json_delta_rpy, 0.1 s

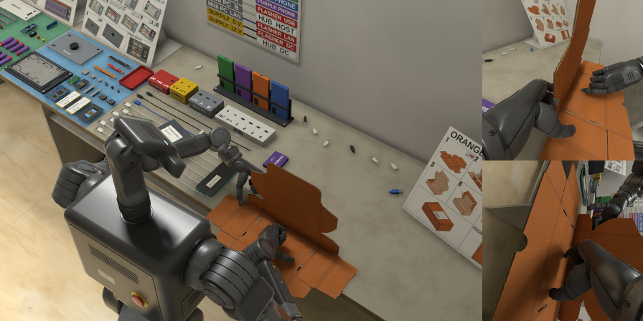R 388 -126 796, 54 -42 -73, 55 83 -7, 51, tips 15 2 124, 12 92 125, 6 44 74, -10 40 66, -21 39 60. L 458 31 835, -53 -40 -75, -59 81 -1, 46, tips 15 -7 125, 15 -92 125, 6 -44 74, -10 -40 66, -22 -39 60. Base. Camera -507 -666 2299, 54 41 -73, 58 -81 -3

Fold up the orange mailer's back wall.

{"right": {"position": {"x": 2.1, "y": -0.5, "z": -0.6}, "rotation": {"roll": 1.6, "pitch": 2.7, "yaw": 2.6}, "grip": 0.52, "index": {"index_x": 1.2, "index_y": -0.5, "index_z": -0.8}}, "left": {"position": {"x": 7.4, "y": 7.7, "z": -6.0}, "rotation": {"roll": 0.3, "pitch": -1.7, "yaw": -0.1}, "grip": 0.44, "thumb": {"thumb_x": -1.0, "thumb_y": 5.5, "thumb_z": 0.1}, "index": {"index_x": 0.1, "index_y": 3.4, "index_z": -0.3}}}
